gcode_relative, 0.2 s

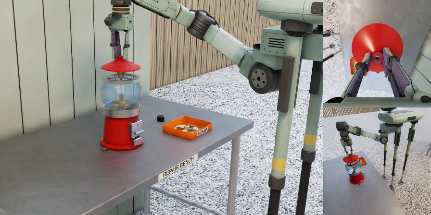R 718 229 356, 0 1 -100, 99 11 0, 27. Base. Camera -368 1381 645, 58 -75 -30, -79 -62 2

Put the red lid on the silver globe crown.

G91 G1 X-1.1 Y0.6 Z-1.8 A0.0 B0.0 C0.0 S0.2
